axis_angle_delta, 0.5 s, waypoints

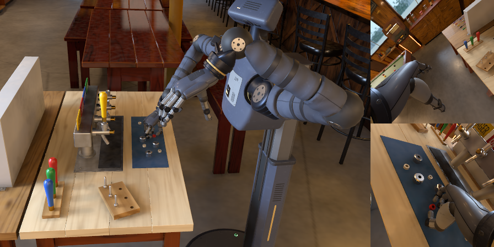R 362 -377 -5, 0 0 -100, 86 50 0, 14, tips 17 26 106, 17 67 107, 6 43 74, -10 40 66, -21 39 59. L 402 440 528, 0 0 -100, -100 0 0, 96, tips 15 12 123, 21 -106 124, 4 -106 125, -13 -107 122, -28 -104 102. Base. Camera 609 1285 969, -21 -86 -47, -98 20 6

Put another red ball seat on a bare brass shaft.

right position: 0.0 0.0 -0.1; rotation: -0.56 0.72 0.42 0.2; gripper: 0.6; thumb: 0.0 0.5 0.0; index: 0.0 -0.7 0.0; middle: 0.0 0.0 0.0; ring: 0.0 0.0 0.0; little: -0.1 0.0 -0.1
left position: 0.0 0.0 0.0
base: 0.0 0.0 0.0
